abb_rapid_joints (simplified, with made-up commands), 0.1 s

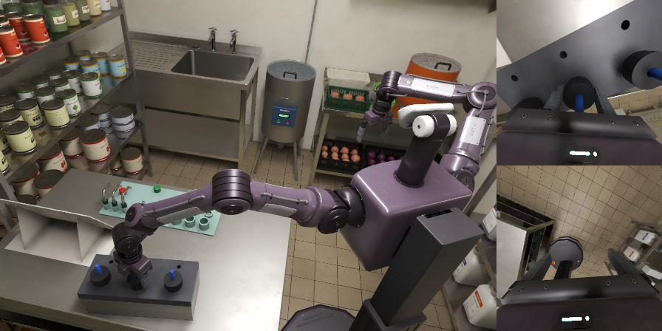R joints -35 144 46 99 -79 40 139, 484 -242 354, 0 0 -100, 0 -100 0, 110. L joints -6 118 -60 68 -30 47 31, 202 767 160, 1 0 -100, -76 -65 -1, 55. Torso joints 749. Base. Camera -438 667 1109, 72 -28 -63, -31 -95 6
T_ROB_R: MoveAbsJ [-34.6,143.7,46.4,98.9,-79.3,40.4,139.5], v10, fine, tool0;
T_ROB_R: g_MoveTo 110.0;
T_ROB_L: MoveAbsJ [-5.6,117.5,-60.3,67.9,-30.4,47.3,31.0], v10, fine, tool0;
T_ROB_L: g_MoveTo 55.2;
Set_torso [749.1];
Set_base [0.0,0.0,0.0];

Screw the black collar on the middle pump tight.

T_ROB_R: MoveAbsJ [-34.6,143.8,46.5,98.9,-79.3,40.5,139.5], v10, fine, tool0;
T_ROB_L: MoveAbsJ [-11.7,119.3,-61.4,68.2,-20.5,49.3,11.2], v300, fine, tool0;
T_ROB_L: g_MoveTo 50.0;
Set_base [0.2,0.0,0.0];
